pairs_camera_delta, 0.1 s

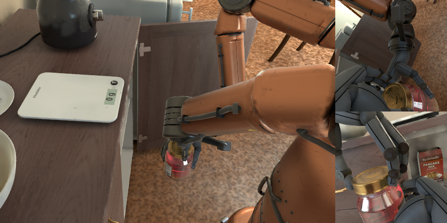R 30 127 741, -29 89 -35, -96 -25 15, 61, tips 13 3 105, 16 77 105, 3 76 105, -11 74 102. L 38 86 698, -7 74 67, -10 66 -75, 48, tips 18 -9 105, 18 -69 105, 3 -71 105, -11 -67 102. Camera 845, 7 -74 -67

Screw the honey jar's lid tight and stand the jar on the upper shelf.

R: position x=+1 y=-1 z=-1 rotation rx=+0.0 ry=-1.3 rz=-0.9 grip=-15 thumb thumb_x=-3 thumb_y=+45 thumb_z=-12 index index_x=+1 index_y=-27 index_z=-3 middle middle_x=+1 middle_y=-14 middle_z=-2 ring ring_x=+1 ring_y=-7 ring_z=+0 | L: position x=+0 y=+1 z=+0 rotation rx=+0.1 ry=-1.5 rz=-1.4 grip=-14 thumb thumb_x=-1 thumb_y=+0 thumb_z=+0 index index_x=+0 index_y=+0 index_z=+1 middle middle_x=+0 middle_y=+1 middle_z=+0 ring ring_x=+0 ring_y=+1 ring_z=+0
